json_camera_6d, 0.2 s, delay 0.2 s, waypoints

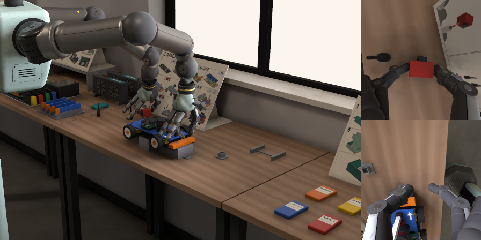R 20 43 1995, 0 94 33, -73 22 -64, 25, tips 0 -22 144, 23 102 129, 0 21 147, -23 101 131. L -154 -42 2576, -11 71 69, 90 -22 37, 37, tips 0 29 145, 23 -97 134, 0 -26 147, -23 -96 135. Base. Camera 1623, 0 -94 -33
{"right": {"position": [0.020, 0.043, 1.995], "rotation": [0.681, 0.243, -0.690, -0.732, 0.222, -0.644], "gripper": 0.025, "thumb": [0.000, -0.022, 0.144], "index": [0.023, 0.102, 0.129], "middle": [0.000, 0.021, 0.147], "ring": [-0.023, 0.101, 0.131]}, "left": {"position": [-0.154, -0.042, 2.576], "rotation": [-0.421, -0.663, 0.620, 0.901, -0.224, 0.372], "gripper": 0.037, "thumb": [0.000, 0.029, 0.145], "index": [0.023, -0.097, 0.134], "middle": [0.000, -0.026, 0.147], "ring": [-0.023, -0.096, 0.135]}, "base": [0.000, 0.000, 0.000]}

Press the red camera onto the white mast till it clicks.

{"right": {"position": [0.020, 0.042, 1.995], "rotation": [0.681, 0.243, -0.690, -0.732, 0.222, -0.644], "gripper": 0.026, "thumb": [0.000, -0.022, 0.145], "index": [0.023, 0.103, 0.129], "middle": [0.000, 0.020, 0.147], "ring": [-0.023, 0.103, 0.129]}, "left": {"position": [-0.154, -0.064, 2.568], "rotation": [-0.421, -0.664, 0.617, 0.900, -0.221, 0.377], "gripper": 0.022, "thumb": [0.000, 0.025, 0.144], "index": [0.023, -0.092, 0.138], "middle": [0.000, -0.020, 0.146], "ring": [-0.023, -0.097, 0.133]}, "base": [0.000, 0.000, 0.000]}
